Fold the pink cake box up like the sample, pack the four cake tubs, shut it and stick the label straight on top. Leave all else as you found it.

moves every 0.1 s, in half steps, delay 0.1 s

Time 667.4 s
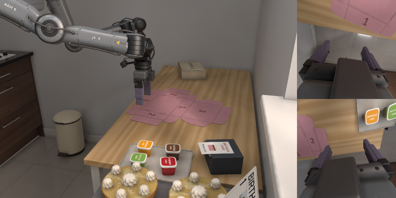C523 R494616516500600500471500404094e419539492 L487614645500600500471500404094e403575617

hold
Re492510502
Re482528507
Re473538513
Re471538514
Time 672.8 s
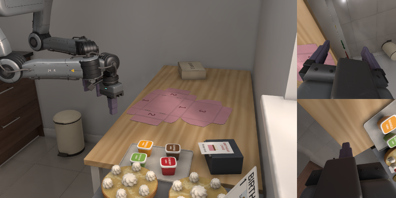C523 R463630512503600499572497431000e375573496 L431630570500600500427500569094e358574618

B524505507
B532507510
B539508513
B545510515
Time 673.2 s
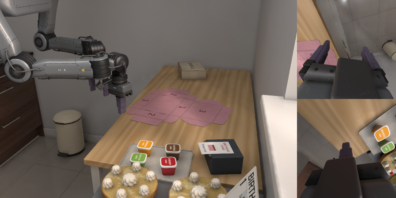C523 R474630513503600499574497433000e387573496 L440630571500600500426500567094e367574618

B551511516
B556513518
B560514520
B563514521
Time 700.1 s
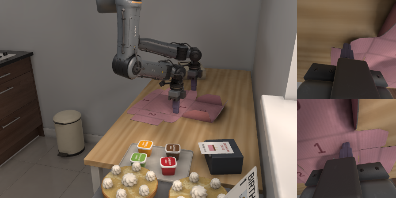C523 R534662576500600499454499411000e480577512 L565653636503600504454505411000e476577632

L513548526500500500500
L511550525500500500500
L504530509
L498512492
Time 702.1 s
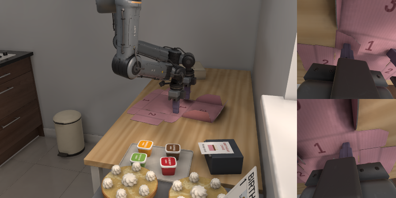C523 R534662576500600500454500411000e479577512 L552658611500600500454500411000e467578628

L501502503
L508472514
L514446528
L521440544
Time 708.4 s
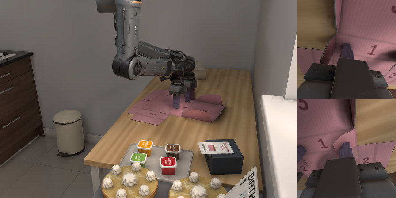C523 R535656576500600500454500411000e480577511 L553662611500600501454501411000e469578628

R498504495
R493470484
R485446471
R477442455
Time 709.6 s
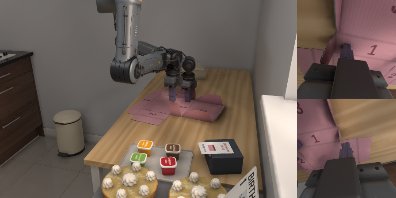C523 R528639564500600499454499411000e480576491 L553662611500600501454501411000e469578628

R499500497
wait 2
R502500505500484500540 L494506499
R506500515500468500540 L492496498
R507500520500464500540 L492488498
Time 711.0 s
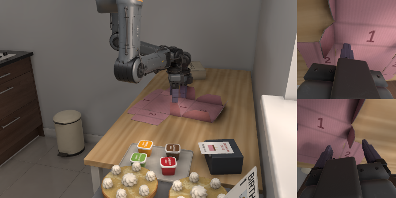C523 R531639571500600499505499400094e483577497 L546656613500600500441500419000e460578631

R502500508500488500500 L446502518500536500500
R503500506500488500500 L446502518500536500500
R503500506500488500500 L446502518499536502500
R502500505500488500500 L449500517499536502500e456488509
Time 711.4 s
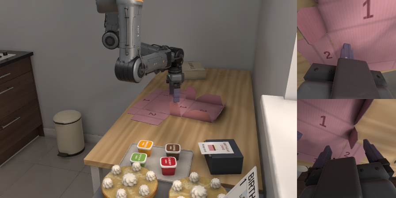C523 R531639573500600499514499401094e483577498 L534656617499600500421499439000e450576635

R502500505500488500500 L449500517500536500500e455486514
R501500507500488500500 L448502519502536501500e458486518
R502500508500488500500 L448502519501536503500e459484520
R503502506500488500500 L449500517499536502500
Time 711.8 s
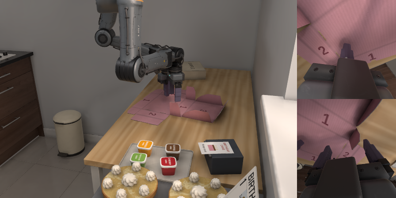C523 R532639575500600499523499403094e484577499 L523656621499600500407499463000e440573638

R503502506500488500500 L448500519499536502500
R501500507502488501500 L447500521500536500500
R501500507502488501500 L448500519500536500500
R501500507500488500500 L446502518499536502500
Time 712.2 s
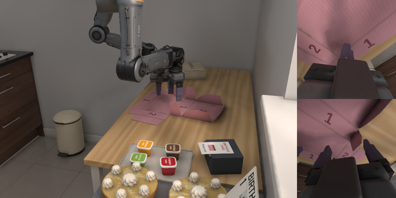C523 R532639576500600499532499405094e484577500 L512656625498600500401498490000e431569644

R503500506500488500500 L449502517499536502500
R503500506500486500500 L449500517499536502500
R502500508500486500500 L448500519500536500500
R502504508500486500500 L452500516500534500500
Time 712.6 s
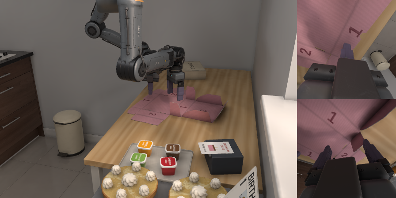C523 R533639578500600499542500409094e484578502 L500656629497600501402497518000e425563653

R503510511500482500500 L459502516499528502500
R506518515500476500500 L472502509499520502500
R506524517500470500500 L482502504500512500500
R506532517500466500500 L491502504500508500500
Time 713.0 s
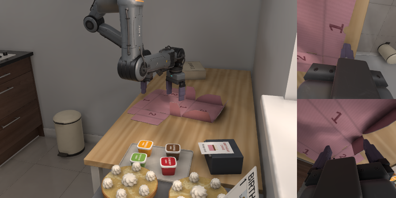C523 R533642580500600499554500416094e486578504 L491656632497600501408497539000e423557663

R505536519500464500500 L494504503500506500500
R507536520502464501500 L495504502500504500500
R508534523503464499500 L494504503500504500500
R504534521501464498500 L494504503500504500500
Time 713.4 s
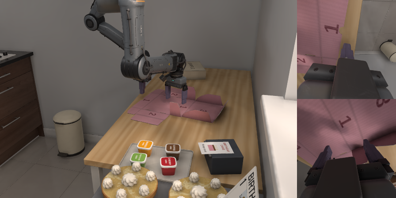C523 R535649584500600499575500433094e488578509 L489656633497600501410497543000e423555666

R505536519500468500500 L495506502500504500500
R505540512500478500500 L497518501
R503538506500488500500 L499528502
R500528500 L500526500
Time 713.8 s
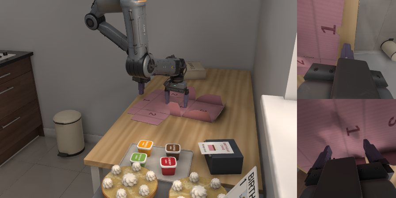C523 R536659588500600500588500453094e494577513 L488660634497600501411497546000e425556668

R500516500 L498516499
R500508500
L500506500
hold
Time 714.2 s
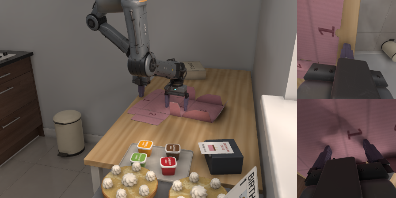C523 R536662589500600500589500454094e494577514 L488662634497600501411497546000e425556668

hold
R501508498 L508504493
R501516498 L518500489
L523500488
L518500492
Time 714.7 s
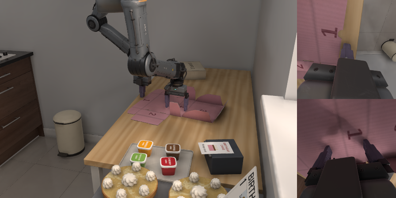C523 R536662589500600500589500454094e494577514 L490662632497600501411497546000e426557667

L512500495500502500500
L512500495
hold
hold
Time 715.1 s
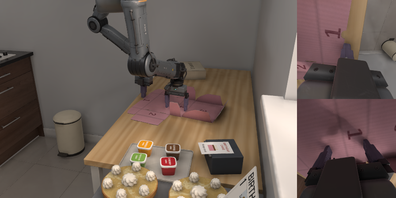C523 R536662589500600500589500454094e494577514 L491662632496600502412495546000e427559666

L512496495
L512490495e493502492
L513478494
L514470492
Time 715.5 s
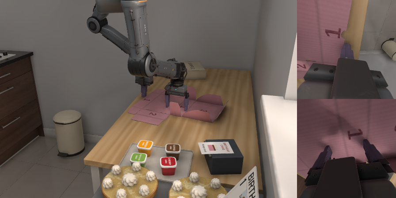C523 R536662589500600500589500454094e494578514 L492661632496600502411495546000e427559665

L519464488
L518466489
L497498501498500499500
L475532511500500500500
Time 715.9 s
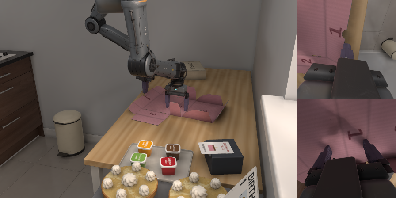C523 R536662589500600500589500454094e494578514 L493655631496600502411495546000e425559662

L475538511
L489528507
L506512497
L517498491
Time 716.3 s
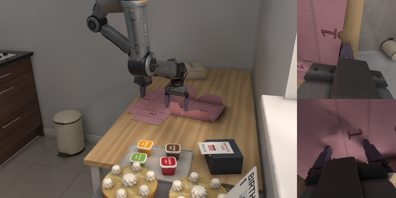C523 R536662589500600500589500454094e494578514 L490662632495600503412495546000e426558666

L520478489
L517460491
L526452487
L532456484
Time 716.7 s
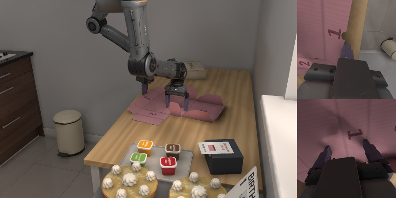C523 R536662589500600500589500454094e494578514 L493656630495600503412494546000e426559663

L540466479496498495500
L545480477495498493500
R497512498 L549490475497500494500
R497510498 L551498476498500495500
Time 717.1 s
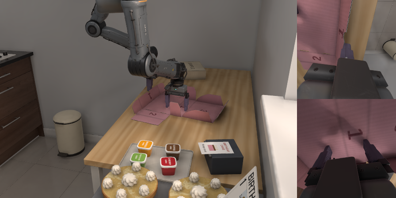C523 R536662589500600500589500454094e494578514 L503650625498600500411498546000e428564654

R497508498 L544506479
L539516480
L535526483
L528534486
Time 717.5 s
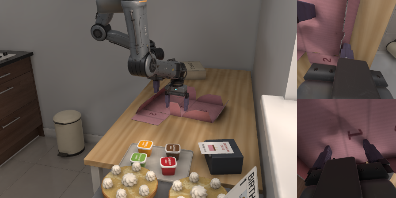C523 R536662589500600500589500454094e494578514 L511652621500600500411500546000e433568652

L518538492
L511540497e525504512
L505534498e516502512
Le512502511
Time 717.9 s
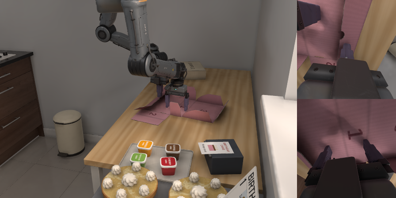C523 R536662589500600500589500454094e494577514 L515657619500600500411500546000e440570653

hold
L496518502
L484490507
L470462517
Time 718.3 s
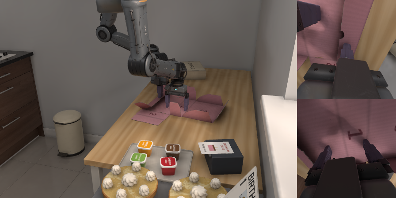C523 R536662589500600500589500454094e494577514 L515657619500600499411501546000e440570654

R498508499500500500500 L451454525
L448456528
L455458523
L467462518501498503500
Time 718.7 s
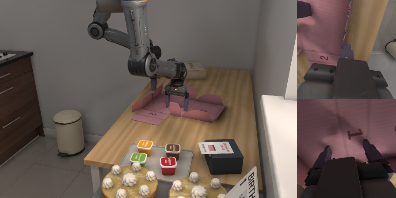C523 R536662589500600500589500454094e494578514 L505647624500600500411500546000e429566653

L483476518501484503500
L495492520502470501500
L502500522502464501500
L502502522500462500500
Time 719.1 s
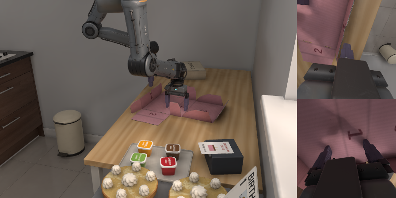C523 R536662589500600500589500454094e494577514 L502643628499600500405499532000e422563646

L503500520500462500500
L502500522500464500500
L503500520500464500500
L503500520501462498500
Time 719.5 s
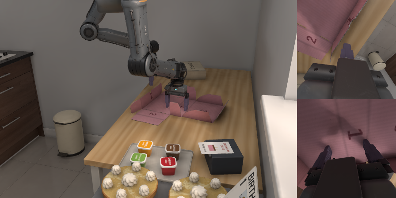C523 R536662589500600500589500454094e494577514 L503643633499600499400499504000e421564637

L503500520503462499500
L502500522502464501500
L503500520500464500500
L503500520500462500500
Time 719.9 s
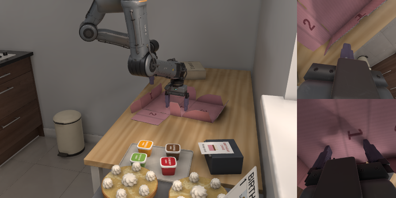C523 R536662589500600500589500454094e494577514 L503643637499600500403499475000e420564630

L502500522500462500500
L503500520501464498500
L502500522501464498500
L502500522500464500500
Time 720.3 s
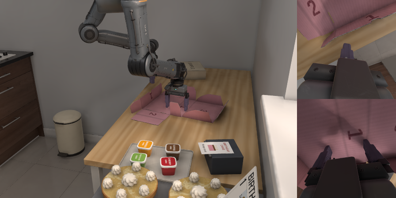C523 R536662589500600500589500454094e494577514 L504643641500600500414500449000e421564623

L503500520500462500500
L503500520502462501500
L502500522502464501500
L502500522501464498500
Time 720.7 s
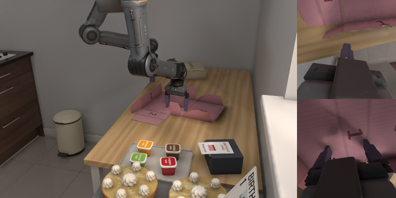C523 R536662589500600500589500454094e494577514 L505643646500600500432500427000e424565617

L501500519501464498500
L502502517500466500500
L502502513500478500500
L500500504
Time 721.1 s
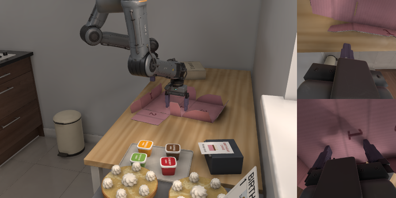C523 R536662589500600500589500454094e494577514 L505644650500600500453500412000e427566612

hold
hold
hold
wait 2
L501498503
